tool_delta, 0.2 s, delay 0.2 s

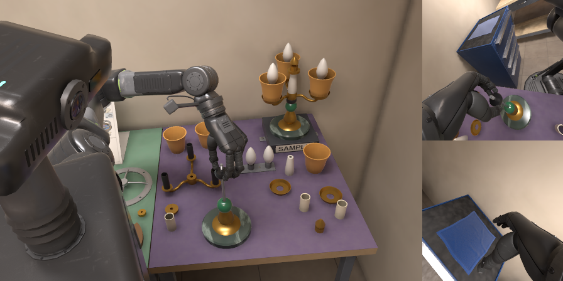R 307 300 -105, 0 100 0, 93 0 37, 96, tips 15 -12 123, 21 106 124, 4 106 125, -13 107 122, -28 104 102. L -19 586 615, -11 99 -7, -66 -2 75, 29, tips 16 -24 124, 24 -67 126, 6 -68 126, -10 -42 58, -22 -41 52. Base. Camera 811, -5 62 78, 100 8 0

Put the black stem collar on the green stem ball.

R500501500500500500500 L493499540500531499485t500494499i499506499m500501500r500500501l500500501 B500500500
